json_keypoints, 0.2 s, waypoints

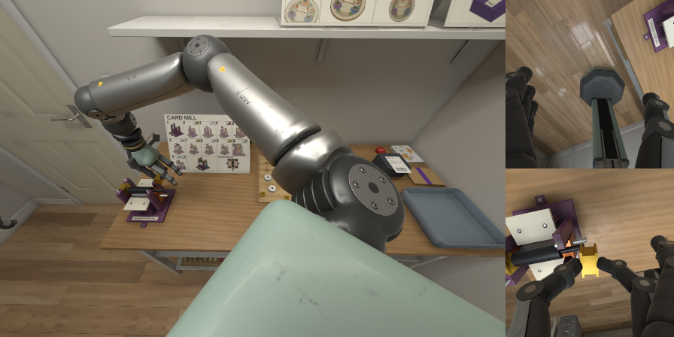R 633 -178 208, -3 -1 -100, -87 -48 3, 15, tips 0 -17 144, 23 77 145, 0 15 146, -23 77 146. L 595 193 373, 0 0 -100, 0 -100 0, 126, tips 0 76 145, 23 -74 147, 0 -74 147, -23 -74 147. Base. Head -54 48. Camera 103 -63 703, 39 -54 -75, -81 -59 0
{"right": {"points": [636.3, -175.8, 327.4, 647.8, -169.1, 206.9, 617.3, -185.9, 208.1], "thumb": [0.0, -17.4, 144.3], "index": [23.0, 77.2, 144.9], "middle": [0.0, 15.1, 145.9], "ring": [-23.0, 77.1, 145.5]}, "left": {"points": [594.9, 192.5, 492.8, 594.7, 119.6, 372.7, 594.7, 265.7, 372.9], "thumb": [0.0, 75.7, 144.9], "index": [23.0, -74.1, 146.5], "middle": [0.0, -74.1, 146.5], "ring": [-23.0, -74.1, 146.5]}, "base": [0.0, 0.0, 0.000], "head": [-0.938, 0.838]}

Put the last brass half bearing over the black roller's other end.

{"right": {"points": [669.6, -140.1, 333.2, 675.5, -136.3, 213.0, 659.1, -148.1, 213.5], "thumb": [0.0, -1.0, 137.7], "index": [23.0, 77.3, 144.9], "middle": [0.0, -9.9, 133.0], "ring": [-23.0, 77.1, 145.6]}, "left": {"points": [594.7, 193.5, 492.3, 594.6, 120.5, 372.2, 594.6, 266.6, 372.3]}, "base": [0.4, 0.3, 0.000]}
